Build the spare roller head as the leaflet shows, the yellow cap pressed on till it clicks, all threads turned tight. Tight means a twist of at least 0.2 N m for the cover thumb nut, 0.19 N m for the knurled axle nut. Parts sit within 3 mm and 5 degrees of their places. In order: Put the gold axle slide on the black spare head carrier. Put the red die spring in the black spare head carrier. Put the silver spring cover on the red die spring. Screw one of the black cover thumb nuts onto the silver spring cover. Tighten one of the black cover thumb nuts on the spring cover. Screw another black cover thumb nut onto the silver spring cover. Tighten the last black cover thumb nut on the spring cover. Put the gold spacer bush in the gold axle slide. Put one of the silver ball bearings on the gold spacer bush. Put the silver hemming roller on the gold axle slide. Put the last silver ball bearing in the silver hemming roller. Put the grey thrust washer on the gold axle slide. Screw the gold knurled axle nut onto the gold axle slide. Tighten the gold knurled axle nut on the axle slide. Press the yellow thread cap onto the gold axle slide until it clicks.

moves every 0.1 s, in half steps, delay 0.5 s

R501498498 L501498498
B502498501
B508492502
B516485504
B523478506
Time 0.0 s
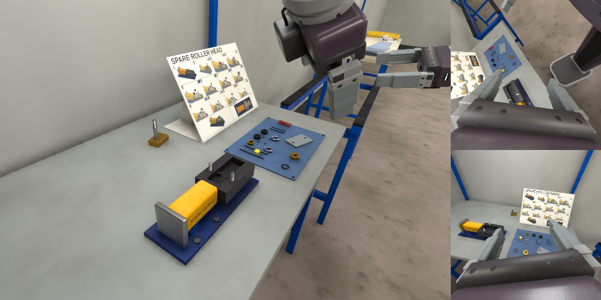C533 R591534397412522541536474590094e647458396 L539528336543576549522543413094e548427289

B530471508
B536465509
B540460510
B544457512
B546456512
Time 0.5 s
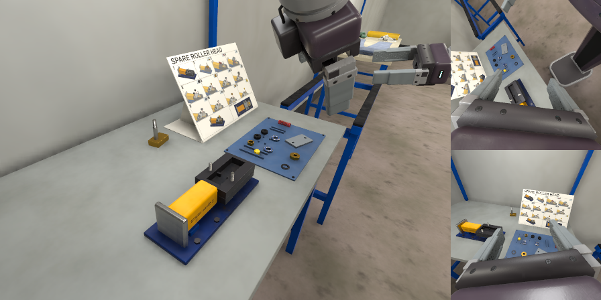C533 R590533402411521541535474590094e646458401 L538528340542576550523544413094e548427293

B547455512
B546455512
B544457512
B541461511
B537465510
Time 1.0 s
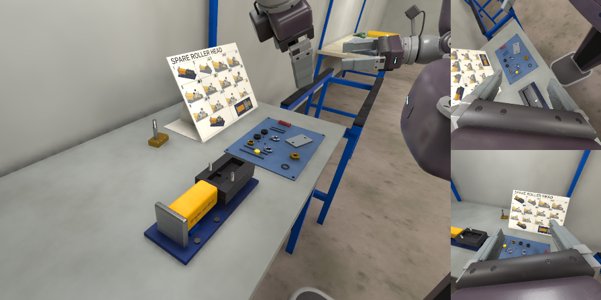C533 R582534432410522537531474591094e639458430 L534528369540576551527543414094e545427319

B531470508
B524476506
B517483505
B509491503
hold
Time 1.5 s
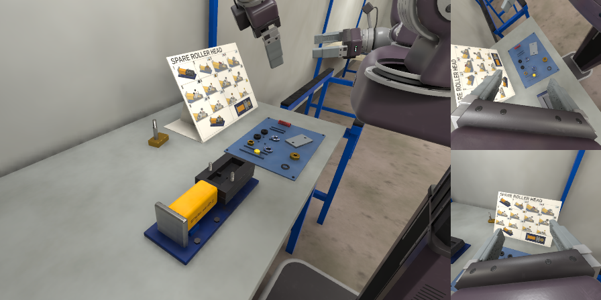C533 R572534468408522532527475593094e628458471 L526528402538576553531543415094e540427355

hold
hold
hold
hold
hold
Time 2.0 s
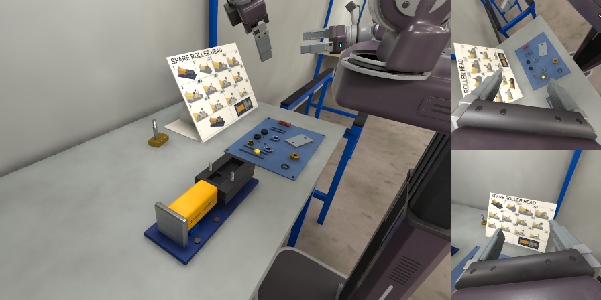C533 R568534478407522531525475593094e625458482 L524528412537576553532543416094e538427365

hold
hold
hold
L499498497500500500460
L494498500500496500460
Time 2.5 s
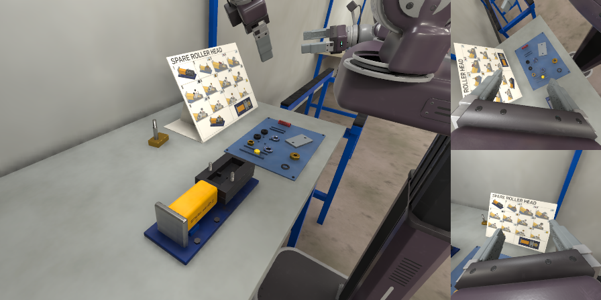C533 R568534477407522531525474593094e624458482 L524528411537576553532543416094e538427365

L476508506498488499460
L456522510495480496477
L438538512493468495500
L426548516493458495500
L427550514492452493500
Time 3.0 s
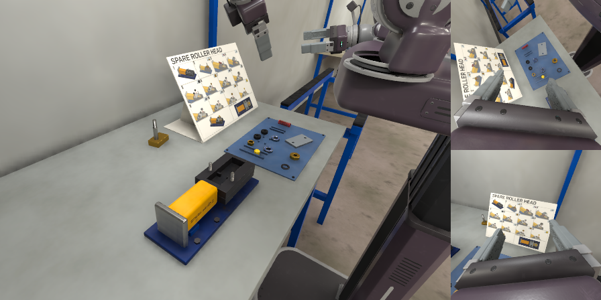C533 R568534477407522531525474593094e624458482 L523528411537576553532543416073e538427365

L432550512492450493500
L438546514494452494500
L442544513495452492500
L443542511495452492500
L443542509495452492500
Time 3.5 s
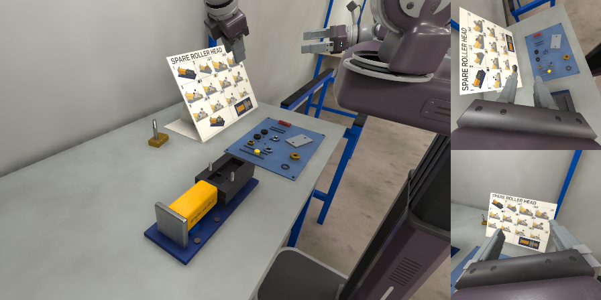C533 R568534477408522531525474593094e624458482 L508537415525578558557536426035e529432368

L445542510497450490500
L445542510500450489500
L445542510500452489500
L445542510500452489500
L445544512502452490500
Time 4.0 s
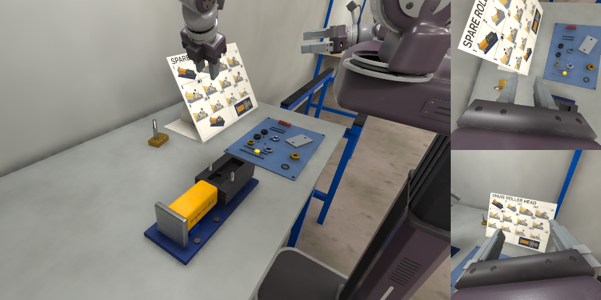C533 R568534477408522531525474593094e624458482 L491550419506580559587525457035e518442372

L445544512501452492500
L442546513503452491500
L438550512505450491500
L432556512505450491500
L431558513505454491500
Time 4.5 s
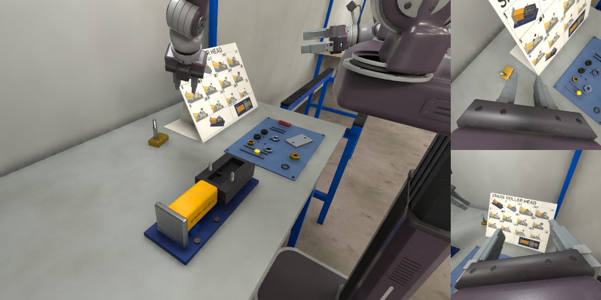C533 R568534477408522531525474593094e624458482 L475563423488582556599514500035e511452377

L443550511504464495500
L459540508503474497500
L477522504503486499500
L494508500502494501500
L499502497
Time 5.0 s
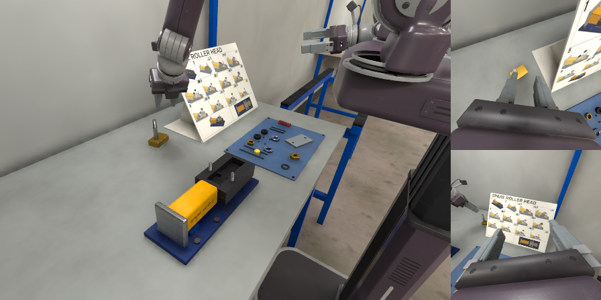C533 R568534477408522531525474593094e624458482 L458578427473582550590503544035e504468383

L501502498
hold
L501500498
hold
hold
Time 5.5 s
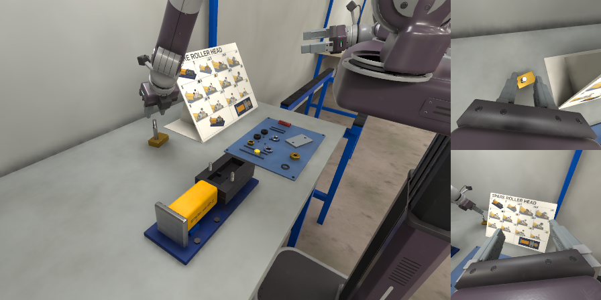C533 R568534477408522531525474593094e625458482 L450586429467582547581499558035e501479386

hold
L503498499
L503500499
L501508498
L501520498
L501534496499500502500
L501546496
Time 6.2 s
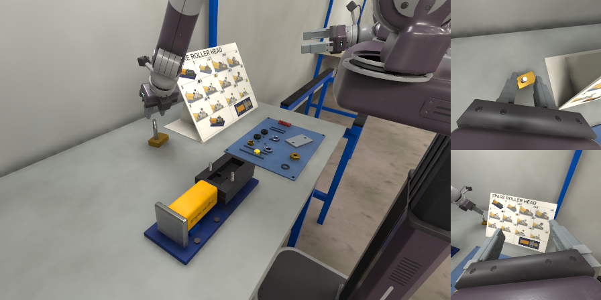C533 R568534477408522531525474593094e624458482 L450587429467582547581499559035e500479386

L503558497
L501562498
L501550498
L501532498
L503516499
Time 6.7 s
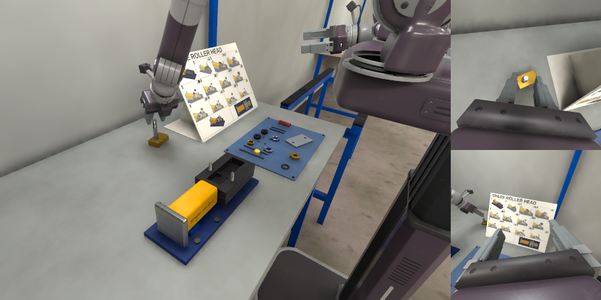C533 R568534477408522531525474593094e624458482 L450593428467582547581500558035e500484386

L503508499
hold
hold
hold
L501498498
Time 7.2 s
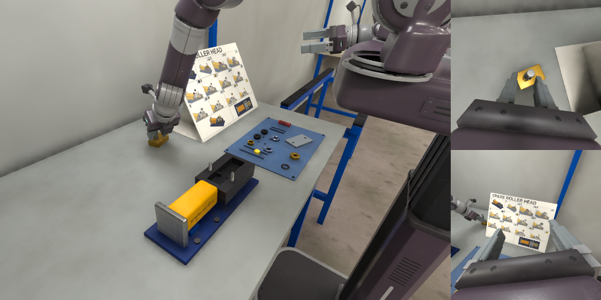C533 R568534477408522531525474593094e624458482 L450606428467582547581500558035e499497386

L501498498500500500465
hold
hold
hold
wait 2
L503496499
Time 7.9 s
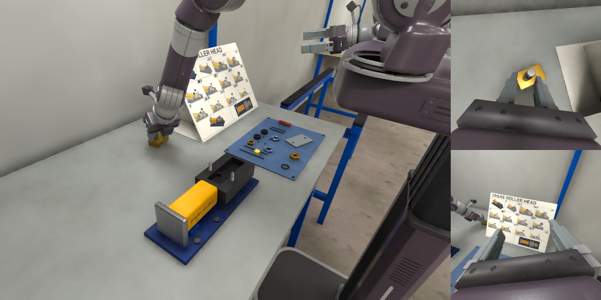C533 R568534477408522531525474593094e624458482 L450607428466582547581500558035e499499386

L503488499500502500500
L506478496500506500500
L515468488498520499500
L529462479496538499500
L544456467494558498500
L555456460492574497500
L558464457488580498500
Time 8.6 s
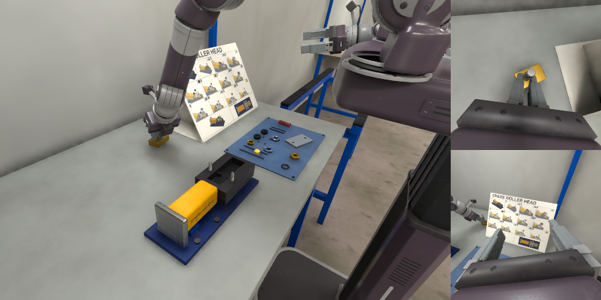C533 R568534477408522531525474593094e624458482 L451606428467582546582500557014e499498386

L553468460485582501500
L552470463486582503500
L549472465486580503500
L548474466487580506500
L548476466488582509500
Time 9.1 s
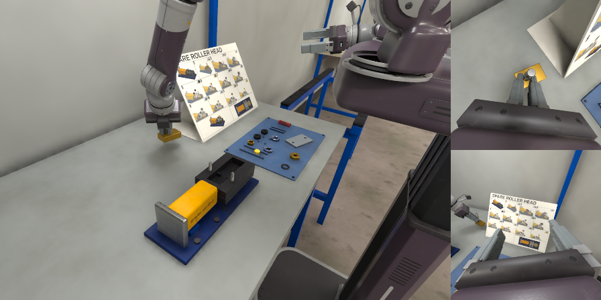C533 R568534477407522531525474593094e625458482 L462596420495586551599500510014e495486380

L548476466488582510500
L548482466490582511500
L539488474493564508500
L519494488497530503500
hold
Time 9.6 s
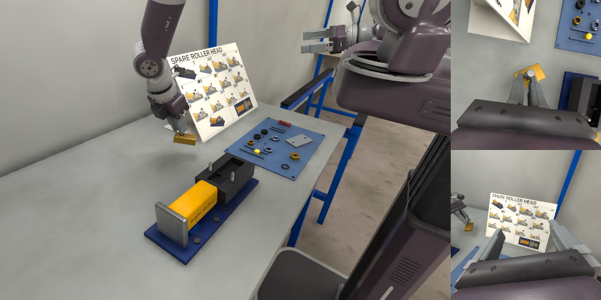C533 R568534477408522531525474593094e625458482 L475590410524592530578501437011e496478379

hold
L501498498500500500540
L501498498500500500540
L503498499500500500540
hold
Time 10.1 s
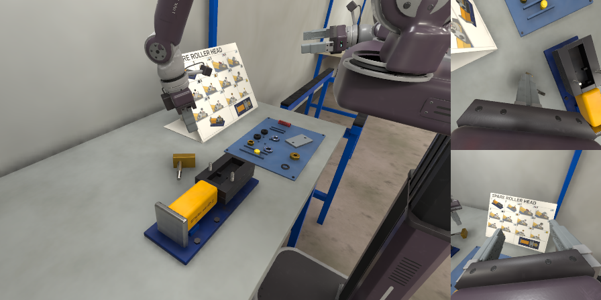C533 R568534477407522531525474593094e624458482 L484586404527596511536501407000e500471383

hold
hold
hold
hold
L503498497
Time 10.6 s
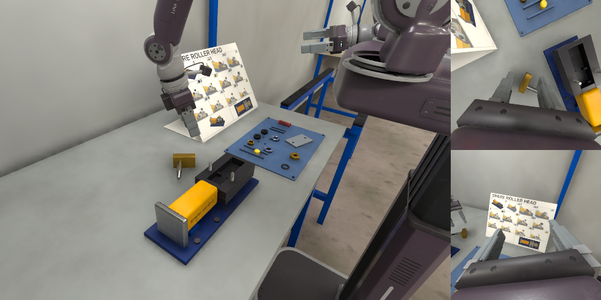C533 R568534477408522531525474593094e624458482 L483586404527596511536500407049e500471383

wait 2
L501498498
B493500500
B480500500
B465500500
B454500499
L512492491 B449500499
B450500499
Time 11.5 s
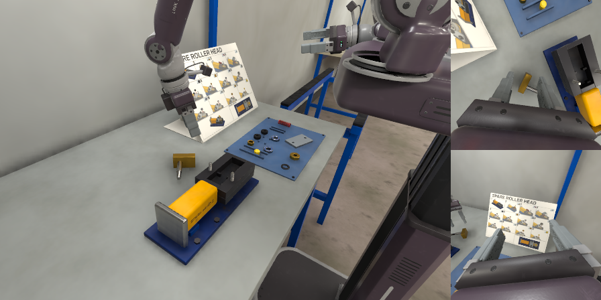C533 R568534477408522531525474593094e624458482 L484586404527596511536500407049e500471383

B457500499
B470500500
B486500500
B498493500
B504479500
